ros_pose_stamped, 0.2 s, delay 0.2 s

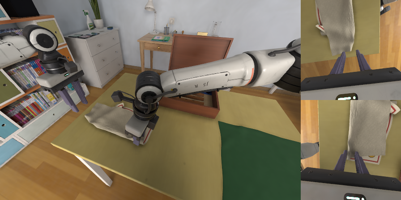R 386 44 24, 7 16 -98, 91 -42 -1, 30. L 501 303 92, 0 0 -100, -94 34 0, 40. Base. Head 0 42. Camera 154 0 433, 74 0 -67, 0 -100 0
right_pose: {position: {x: 0.3864, y: 0.0441, z: 0.0240}, orientation: {x: -0.839, y: -0.537, z: -0.072, w: 0.049}}
right_gripper: {position: 0.0296}
left_pose: {position: {x: 0.5009, y: 0.3026, z: 0.0918}, orientation: {x: -0.577, y: 0.817, z: 0.000, w: 0.003}}
left_gripper: {position: 0.0404}
base: {forward: 0.0000, left: 0.0000, turn_left: 0.000}
head: {pan: -0.001, tilt: 0.731}

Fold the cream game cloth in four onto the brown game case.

right_pose: {position: {x: 0.3857, y: 0.0407, z: 0.0433}, orientation: {x: -0.839, y: -0.537, z: -0.072, w: 0.049}}
left_pose: {position: {x: 0.5110, y: 0.2992, z: 0.0878}, orientation: {x: -0.573, y: 0.820, z: 0.000, w: 0.003}}
left_gripper: {position: 0.0460}
base: {forward: 0.0000, left: -0.0001, turn_left: 0.000}
